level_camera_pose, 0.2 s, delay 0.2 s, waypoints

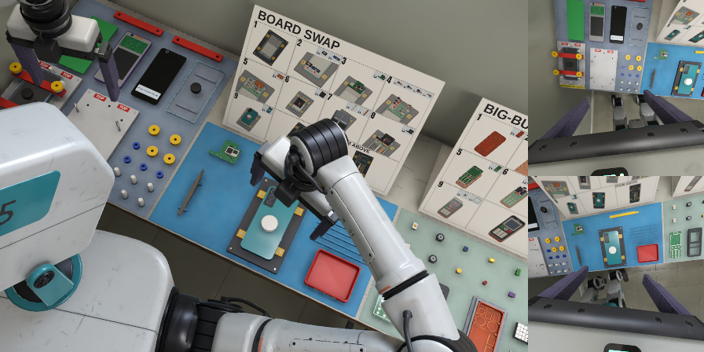R 102 903 375, -6 99 9, 74 10 -66, 128. L -274 863 578, 0 100 0, 98 0 -20, 128. Base. Camera 2031, 6 90 43, 100 -7 0
R525726344494599509574510434128 L431716395500600500598500480128 B500500500

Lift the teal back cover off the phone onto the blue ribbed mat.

R534732342488598514544518412128 L432716395500600500598500480128
